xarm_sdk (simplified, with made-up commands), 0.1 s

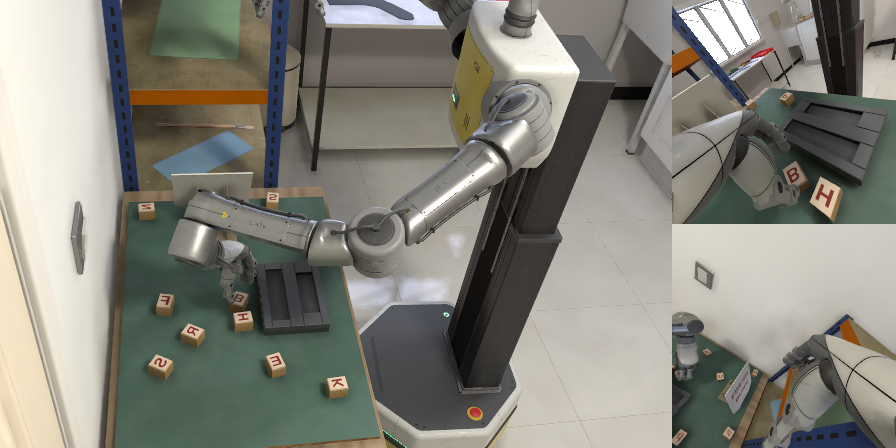R 536 3 567, 0 0 -100, 100 0 0, 104, tips 9 -10 133, 25 112 135, 7 113 135, -11 113 131. L 634 294 72, -14 7 -99, 45 90 0, 51, tips 13 -17 134, 26 -84 135, 7 -85 135, -11 -43 72. Base. Camera 665 1360 1223, -15 -73 -66, -99 11 10
right.set_servo_cartesian([536.4, 2.8, 566.9, -179.8, 0.1, 90.0])
right.set_gripper_position(850)
right.move_thumb(8.8, -9.9, 133.1)
right.move_index(24.9, 112.2, 134.9)
right.move_middle(6.5, 112.7, 135.3)
right.move_ring(-11.4, 113.1, 131.4)
left.set_servo_cartesian([634.0, 294.0, 72.2, 180.0, -8.9, 153.5])
left.set_gripper_position(417)
left.move_thumb(13.1, -17.2, 133.7)
left.move_index(25.5, -83.8, 135.4)
left.move_middle(7.1, -84.7, 135.2)
left.move_ring(-10.7, -43.4, 71.6)
base.move(0.0, 0.0, 0.0)

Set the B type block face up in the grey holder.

left.set_servo_cartesian([634.2, 292.3, 60.9, 180.0, -8.9, 153.5])
left.set_gripper_position(413)
left.move_thumb(13.0, -17.3, 134.0)
left.move_index(25.5, -83.4, 135.5)
left.move_middle(7.4, -84.1, 135.3)
left.move_ring(-10.7, -43.3, 72.2)
